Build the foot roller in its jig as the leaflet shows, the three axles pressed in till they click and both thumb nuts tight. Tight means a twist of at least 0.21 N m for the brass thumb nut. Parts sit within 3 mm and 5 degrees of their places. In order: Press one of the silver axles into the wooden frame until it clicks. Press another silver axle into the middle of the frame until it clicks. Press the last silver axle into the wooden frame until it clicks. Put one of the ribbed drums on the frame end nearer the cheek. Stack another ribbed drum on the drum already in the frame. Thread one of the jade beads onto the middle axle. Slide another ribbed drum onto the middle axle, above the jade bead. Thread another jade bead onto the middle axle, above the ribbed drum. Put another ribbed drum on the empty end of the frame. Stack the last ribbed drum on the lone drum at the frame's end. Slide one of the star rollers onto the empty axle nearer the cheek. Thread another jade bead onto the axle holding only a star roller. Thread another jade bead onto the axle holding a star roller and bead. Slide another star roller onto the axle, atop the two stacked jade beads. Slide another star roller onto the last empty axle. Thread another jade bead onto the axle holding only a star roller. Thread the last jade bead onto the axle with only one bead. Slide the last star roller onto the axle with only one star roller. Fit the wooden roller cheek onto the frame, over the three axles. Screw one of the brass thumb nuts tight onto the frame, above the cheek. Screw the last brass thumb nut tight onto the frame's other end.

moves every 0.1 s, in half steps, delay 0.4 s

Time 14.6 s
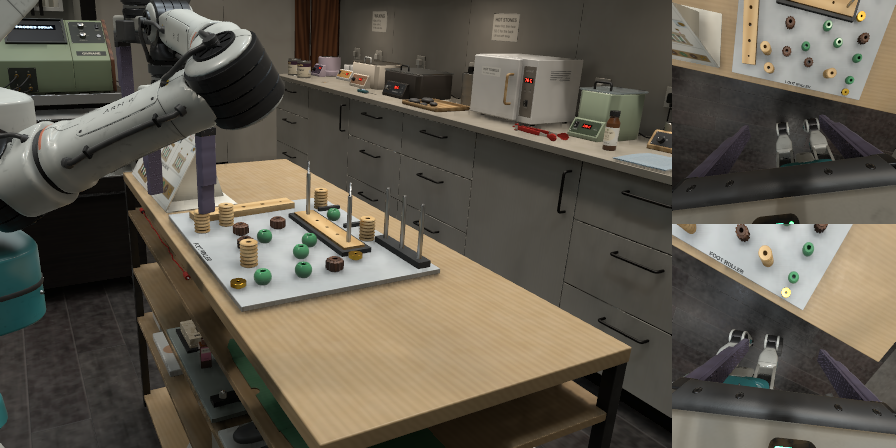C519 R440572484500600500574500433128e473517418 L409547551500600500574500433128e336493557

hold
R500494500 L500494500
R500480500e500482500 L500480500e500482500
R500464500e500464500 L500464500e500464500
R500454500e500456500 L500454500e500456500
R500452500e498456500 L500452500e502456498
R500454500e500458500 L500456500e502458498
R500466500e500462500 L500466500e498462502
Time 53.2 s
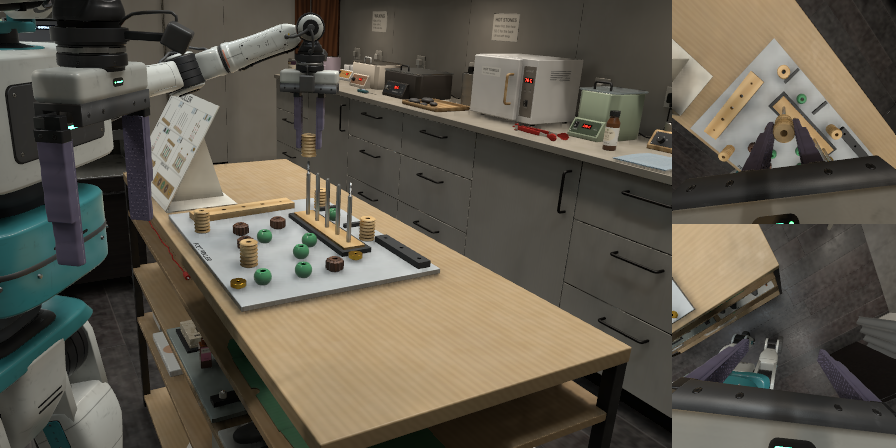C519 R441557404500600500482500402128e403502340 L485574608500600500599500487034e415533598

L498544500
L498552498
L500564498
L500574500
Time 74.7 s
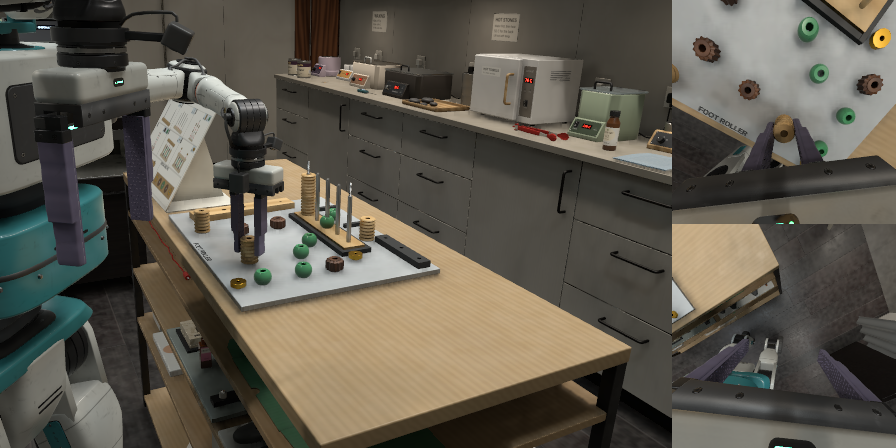C519 R441557404500600500482500402128e403502340 L460611536500600500592500462034e417537597

L550442565
L550442565
L550444565
L551450567
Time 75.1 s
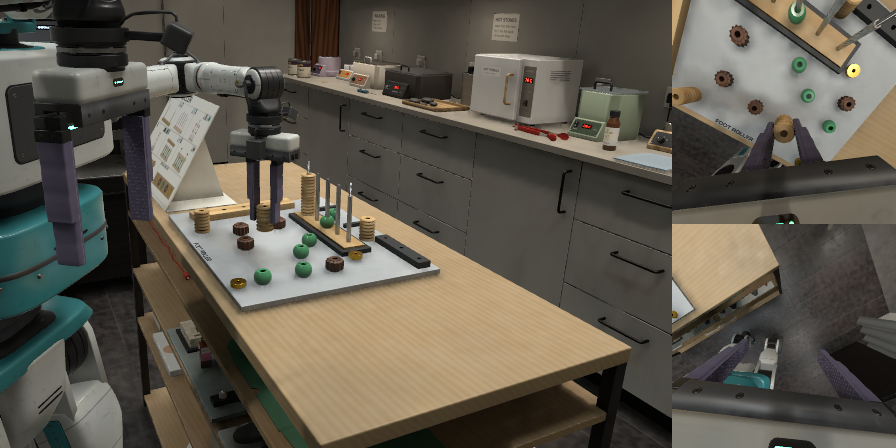C519 R441557404500600500482500402128e403502340 L469595548500600499592500462034e414534599

L556460570
L558468574
L561480577
L559490575
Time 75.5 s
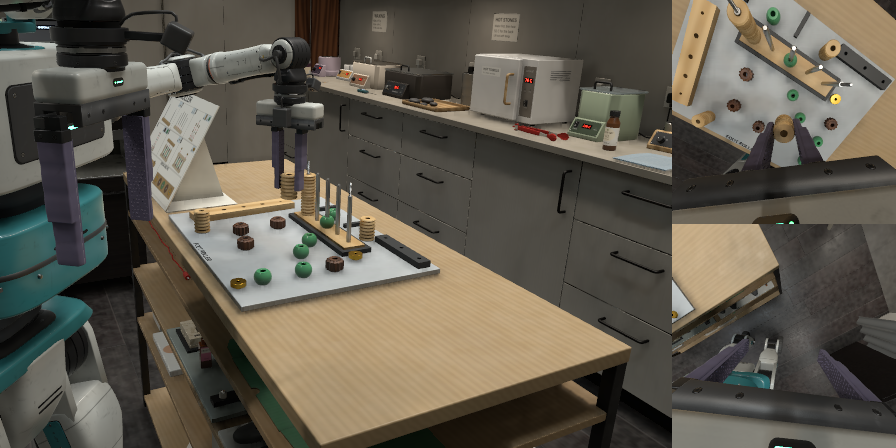C519 R441557404500600500482500402128e403502340 L480583563499600499592500462034e416534598

L547498560
L533500542
L519502523
hold
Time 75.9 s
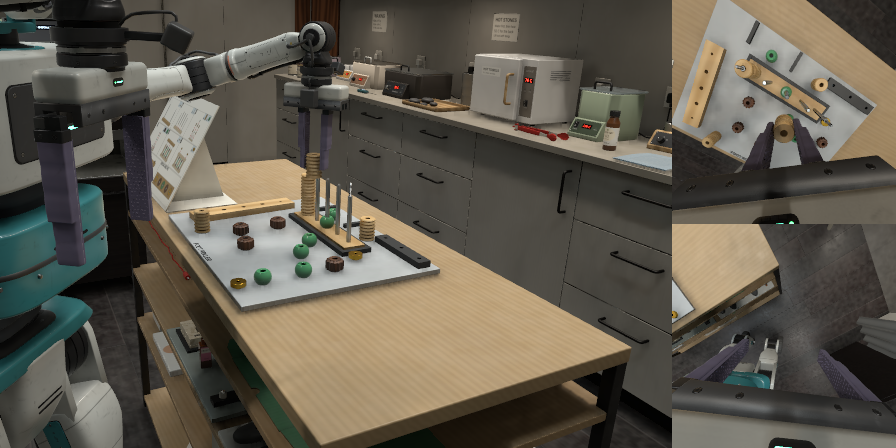C519 R441557404500600500482500402128e403502340 L493578579499600498592500462034e424535595

L502502502
L500502500
hold
hold
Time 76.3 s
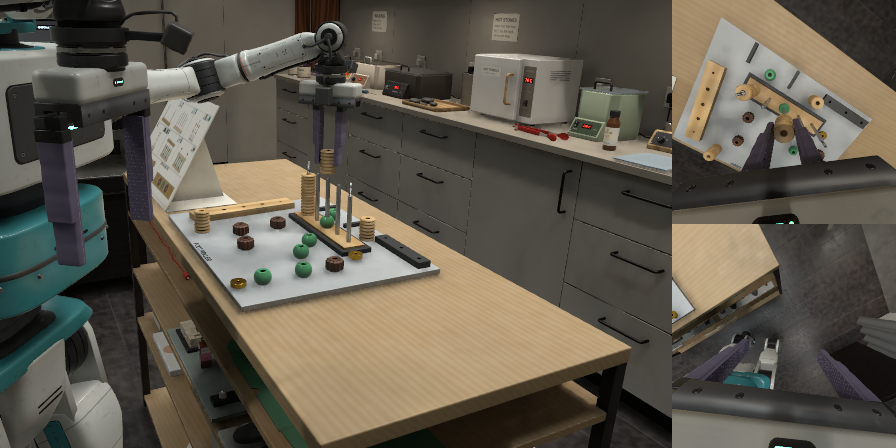C519 R441557404500600500482500402128e403502340 L497578585499600499592500462034e427536594

hold
L500516500
L500532500
L500544500
L500552500
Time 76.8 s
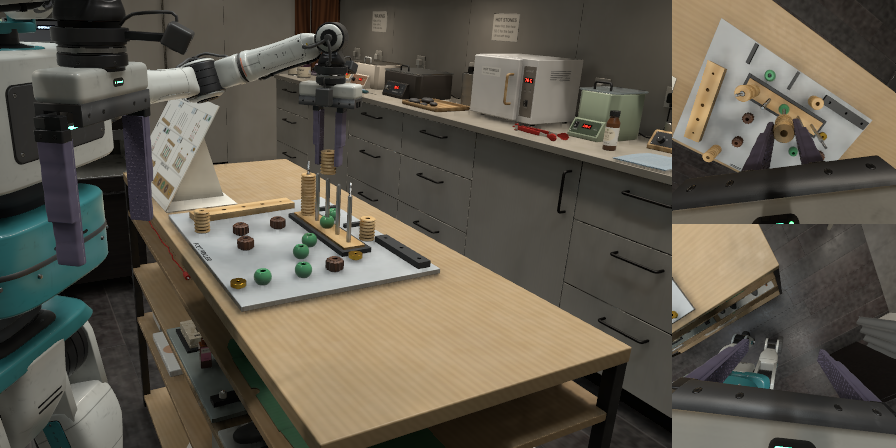C519 R441557404500600500482500402128e403502340 L497579585500600500592500462034e427536594

L500558500
L500560500
L500562500
L500558500
